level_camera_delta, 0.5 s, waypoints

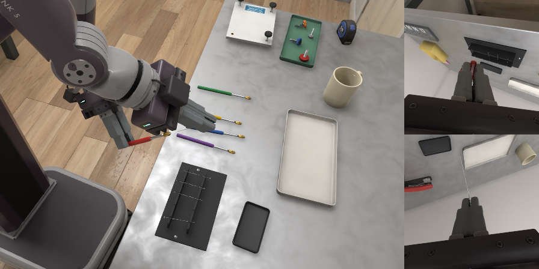R 40 457 355, 75 66 8, 12 -24 96, 2. L -115 623 425, 44 65 -62, 61 30 74, 8. Camera 762, 6 81 59, 100 -8 0

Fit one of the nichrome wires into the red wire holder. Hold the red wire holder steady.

R500500501500500500498 L500500500500500500492
